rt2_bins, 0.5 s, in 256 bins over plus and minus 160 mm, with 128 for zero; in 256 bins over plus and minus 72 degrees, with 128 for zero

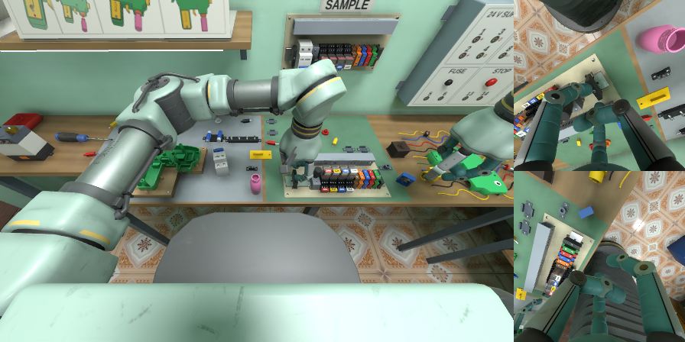R 326 -401 149, 0 0 -100, -100 0 0, 30, tips 0 27 106, 18 11 146, -18 10 146. L 387 -103 67, 1 0 -100, 0 100 0, 31, tips 0 -27 106, 18 -10 147, -19 -11 146. Base. Head 0 55. Camera 97 -3 475, 58 0 -82, 0 -100 0

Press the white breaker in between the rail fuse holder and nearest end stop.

0 128 128 128 128 128 128 201 128 128 128 128 128 128 128 128 128 143 183 148 128 126 135 201 128 128 128 128 128 128 128 128 128 128 128 128 128 128
